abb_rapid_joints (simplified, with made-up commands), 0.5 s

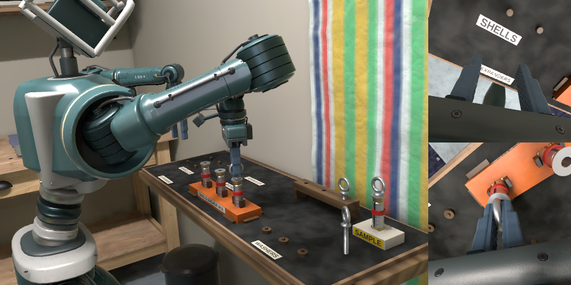R joints 117 36 -113 119 -74 75 98, 374 -121 134, 0 -1 -100, 38 93 -1, 8. L joints 105 67 -100 115 -83 91 -118, 405 297 144, 1 0 -100, 25 -97 0, 42. Torso joints 382. Base. Camera -151 -1025 484, 44 86 -25, 88 -48 -8
T_ROB_R: MoveAbsJ [116.7,36.3,-113.0,119.1,-73.9,74.8,98.3], v10, fine, tool0;
T_ROB_R: g_MoveTo 7.8;
T_ROB_L: MoveAbsJ [105.3,66.6,-99.6,114.6,-82.8,91.2,-118.0], v10, fine, tool0;
T_ROB_L: g_MoveTo 42.1;
Set_torso [382.1];
Set_base [0.0,0.0,0.0];

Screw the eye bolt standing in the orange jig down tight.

T_ROB_R: MoveAbsJ [122.3,34.1,-119.5,119.3,-70.6,69.3,160.5], v60, fine, tool0;
T_ROB_R: g_MoveTo 6.9;
T_ROB_L: MoveAbsJ [105.2,66.7,-99.7,114.6,-82.8,91.1,-118.0], v10, fine, tool0;
Set_base [-0.2,0.2,0.0];
